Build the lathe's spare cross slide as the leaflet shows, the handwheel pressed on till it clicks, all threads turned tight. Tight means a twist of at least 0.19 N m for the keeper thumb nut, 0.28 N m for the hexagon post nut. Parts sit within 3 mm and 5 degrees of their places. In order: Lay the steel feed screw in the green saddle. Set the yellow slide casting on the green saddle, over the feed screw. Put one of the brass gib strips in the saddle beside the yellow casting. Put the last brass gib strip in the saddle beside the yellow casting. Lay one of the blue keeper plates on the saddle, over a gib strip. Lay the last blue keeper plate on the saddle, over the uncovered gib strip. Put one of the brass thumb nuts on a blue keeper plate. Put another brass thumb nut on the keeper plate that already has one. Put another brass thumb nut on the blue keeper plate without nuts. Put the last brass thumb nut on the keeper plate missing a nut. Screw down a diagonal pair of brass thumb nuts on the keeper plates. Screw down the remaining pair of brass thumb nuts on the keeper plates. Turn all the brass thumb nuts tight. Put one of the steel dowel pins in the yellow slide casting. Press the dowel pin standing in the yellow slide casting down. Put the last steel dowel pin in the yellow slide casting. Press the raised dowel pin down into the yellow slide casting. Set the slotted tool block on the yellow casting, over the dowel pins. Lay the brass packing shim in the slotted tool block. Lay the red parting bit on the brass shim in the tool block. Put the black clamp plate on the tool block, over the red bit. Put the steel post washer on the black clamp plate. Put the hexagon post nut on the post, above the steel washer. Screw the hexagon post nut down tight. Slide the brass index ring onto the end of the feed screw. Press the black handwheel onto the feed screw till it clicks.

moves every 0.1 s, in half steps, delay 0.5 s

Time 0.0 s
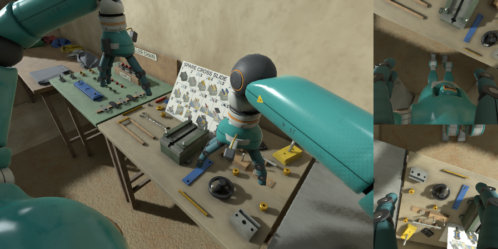C537 R526589327500600501408500539126t500425646i512574647m488574647e553542257 L454559375500600500592500460126t500575645i512426647m488426647e388532367

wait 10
B504502495
B514506482
B527510466
B540514451
B549518440
B553519435
B552518436
B548516441
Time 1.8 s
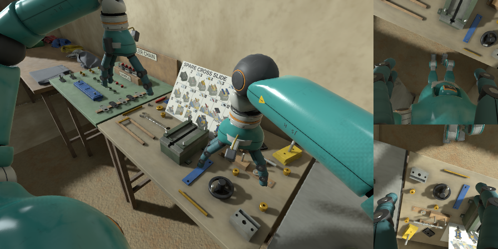C537 R528588326500600501409500542126t500425646i512574647m488574647e553542257 L456559376500600501591500458126t500575645i512426647m488426647e390532370

B539514451
B528510464
B515506480
hold
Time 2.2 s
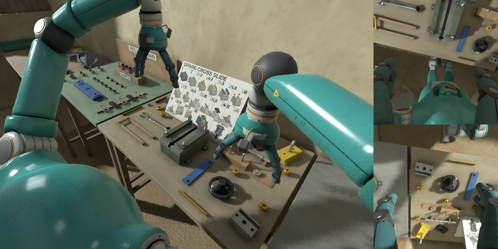C537 R537589331500600501416500555126t500425646i512574647m488574647e551542258 L474559391500600500584500445126t500575645i512426647m488426647e410532398

hold
hold
hold
hold
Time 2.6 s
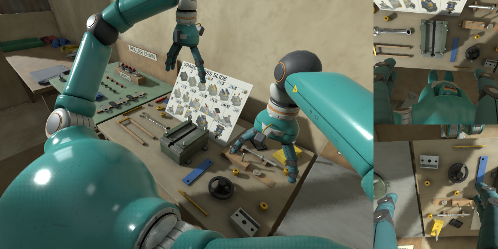C537 R548589334500600501427500568126t500425646i512574647m488574647e550542258 L497560404500600500573500432126t500575645i512426647m488426647e432532418

hold
hold
hold
R503500500
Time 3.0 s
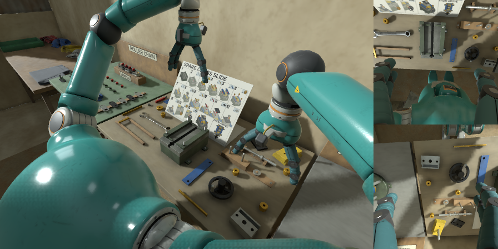C537 R549589332501600501428500569126t500425646i512574647m488574647e550542258 L499559403500600500572500430126t500575645i512426647m488426647e433532419

R507500500503500500500
R512498496
R520496493506500501500e501508484
R529494492508500501500e500510480
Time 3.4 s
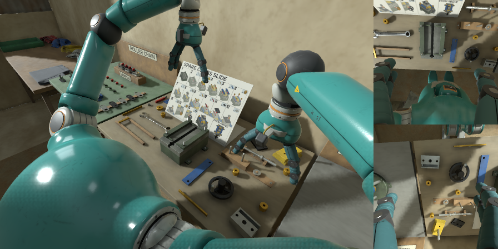C537 R549589333501600501428500569126t500425646i512574647m488574647e550542258 L499559404500600500572500430126t500575645i512426647m488426647e433532419

R533494491511498502500e504516478
R538496487511498502500e507520475
R544498486511498502500e509524471
R548500485514496502500e512530472
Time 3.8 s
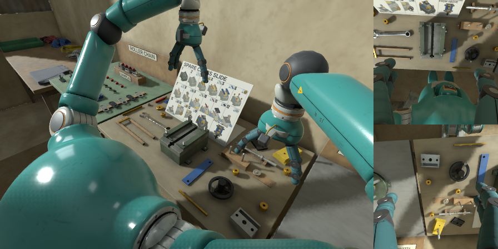C537 R551588333500600502428499569126t500425646i512574647m488574647e550543258 L499559404500600500572500430126t500575645i512426647m488426647e433532420

R551504485515496504500e513536471
R554510486515494504500e514540472
R557516486517492503500e517544475
R556522489517490503500e520548480
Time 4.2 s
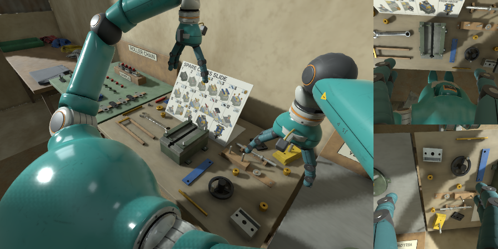C537 R558587331499600510427492568126t500425646i512574647m488574647e551546252 L499559404500600500572500430126t500575645i512426647m488426647e433532419

R554526493517486503500e525550487
R552534500515484504500e527552493
R550542508515482504500e530554503
R547550518514480502500e531558509
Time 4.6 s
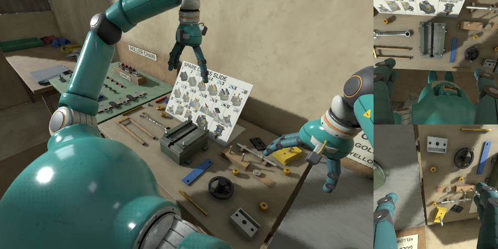C537 R569588328495598521426483564126t500425646i512574647m488574647e554554246 L499559404500600500572500430126t500575645i512426647m488426647e433532420

R540552528513476501500e534554520
R533554538512472499500e535548531
R526558546509470499500e535544541
R517558554508468497500e533542545
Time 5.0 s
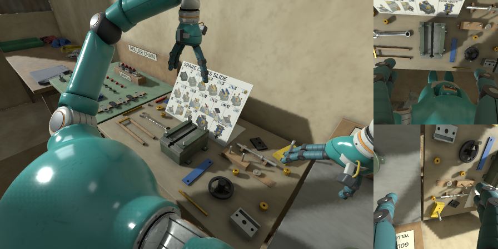C537 R581594326490594532420473554126t500425646i512574647m488574647e560565243 L499559404500600500572500430126t500575645i512426647m488426647e433532419

R510556562505466494500e533532555 Le498498501
R503554569504464492500e529524563 Le500500500
R497548571503462490500e526518567
R493542569501462487500e522508568
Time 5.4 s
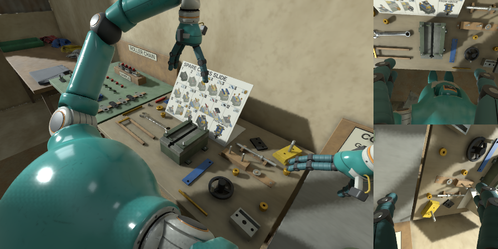C537 R590606332481590539412467535126t500425646i512574647m488574647e567578248 L499559404500600500572500430126t500575645i512426647m488426647e433532420

R489538570498462484500e518500573
R488534568495462484500e513492572
R488524565497462482500e508480573
R488520558496462481500e504482566
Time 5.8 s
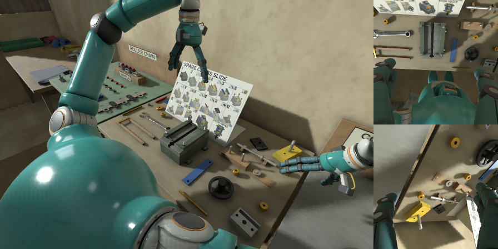C537 R592619346474590536405469509126t500425646i512574647m488574647e574585261 L499559404500600500572500430126t500575645i512426647m488426647e433532420

R489516553495464479500e501480566
R492510547494466477500e497472561
R496502542494470477500e494470554
R499500536492472479500e492472550
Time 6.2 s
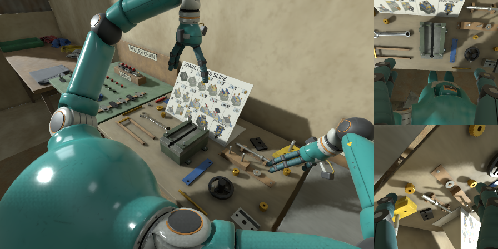C537 R590627361474593527404479480126t500425646i512574647m488574647e578586277 L499559404500600500572500430126t500575645i512426647m488426647e433532419

R501498532493474480500e488470545 Le498496501
R502496526494478482500e488470538
R504494522493480483500e487474534
R504490519494484485500e488478528
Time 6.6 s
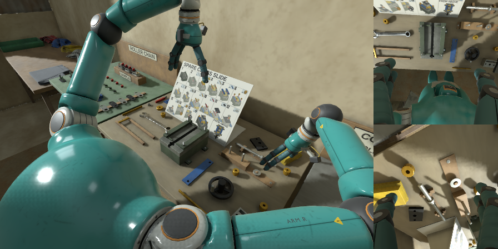C537 R588631373483597517412493454126t500425646i512574647m488574647e578581292 L499559404500600500572500430126t500575645i512426647m488426647e434532419

R502490513496488488500e491480521
R501494509497490492500e492484513
R502494506498494494500
R502498503
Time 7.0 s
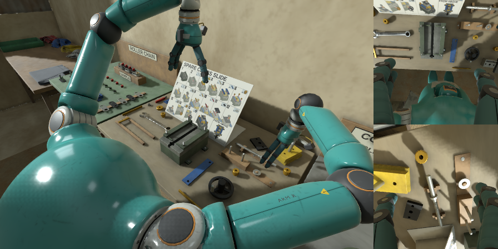C537 R588631380495599509422502437126t500425646i512574647m488574647e576574302 L499560404500600500572500431126t500575645i512426647m488426647e433532420

hold
hold
R500504500t500502500i500498500m500498500 L482524516
R500508500t500511500i500489500m500489500 L460552534
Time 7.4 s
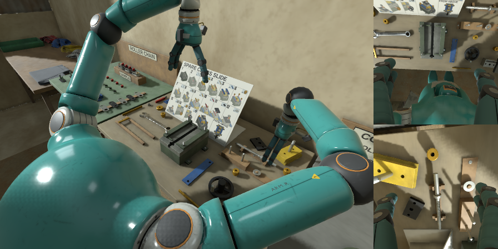C537 R589628383504600505430507429126t500425646i512574647m488574647e573570307 L499559404500600500572500430126t500575645i512426647m488426647e433532419

R498510501t500512500i500488500m500488500 L445572550
R498510501t500510499i500489499m500489499 L437582556
R500512500t500507499i500490499m500490499 L432586556
R500514500t500506500i500489500m500489500 L432586556e417546535
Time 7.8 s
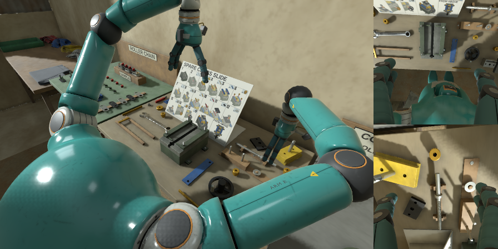C537 R590628384505600505430507429126t500425646i512574647m488574647e573570307 L499559404500600500572500430126t500575645i512426647m488426647e433532419

R499514498500498500500t500506500i500488500m500488500 L433586558e416546527
R499514498t500506500i500487498m500487498 L435584557
R500514500t500508500i500488494m500488494 L444574548498498501500
R500516500t500508500i500487488m500487488 L455558537
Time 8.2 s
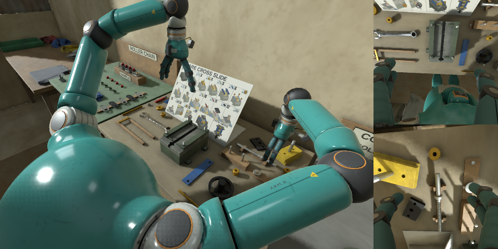C537 R589630384505600505430507429110t500436646i512563647m488563647e573570307 L490572412501600500572500431126t500575645i512426647m488426647e419540430

R502518499t500509499i500488486m500488486 L475534520
R502516499t500509496i500489490m500489490 L492510506
R500514500t500509492i500490495m500490495
R500512500t500510489i500490499m500490499
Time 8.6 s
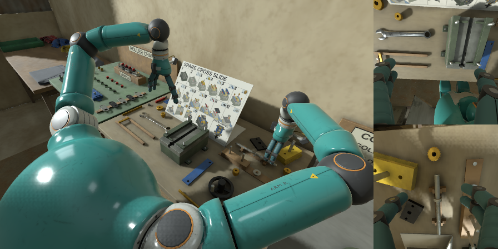C537 R589633384505600505431508428086t500444646i512547646m488547646e574572307 L473594426501600500572500431126t500575645i512426647m488426647e401551437

R500512500t500512488i500495500m500495500
R500512500t500510492i500495500m500495500
R500510500t500508496i500496500m500496500 L500500500
R500508500t500506499
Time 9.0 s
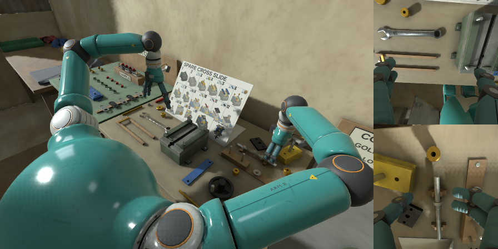C537 R589636384505600505431507428062t500453645i512532633m488532633e574573307 L466602431500600500573499431126t500575645i512426647m488426647e394556438

R500506500t500505500
Rt500503500
Rt500506497i500497498m500497498
Rt500503500i500500499m500500499
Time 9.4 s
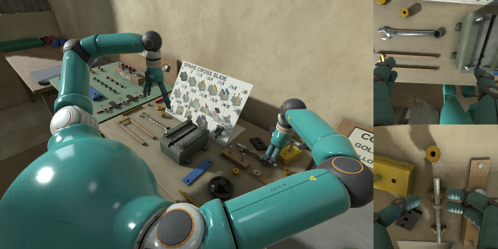C537 R590639384505600505431507428036t500469631i512522631m488522631e574574307 L466602431500600500573500431126t500575645i512426647m488426647e394556438

R500502500t500504499i500497499m500497499
R505518496t500501501i500501501m500501501
R510536493500502500500
R508542494
